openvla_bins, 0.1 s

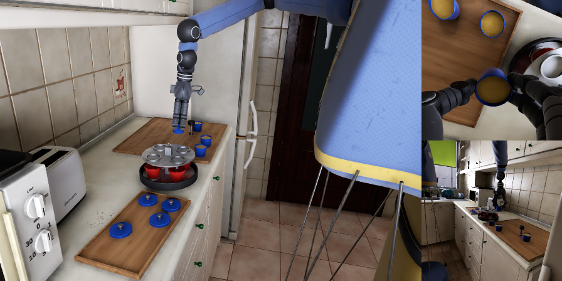R -132 -74 1232, -16 91 37, 8 39 -92, 43, tips 0 -32 177, 15 32 178, -15 33 178. Base. Camera 1462, 4 -93 -38

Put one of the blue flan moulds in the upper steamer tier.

121 131 111 129 125 127 46 128 128 128 128 128 128 128 128 128 128 128 128
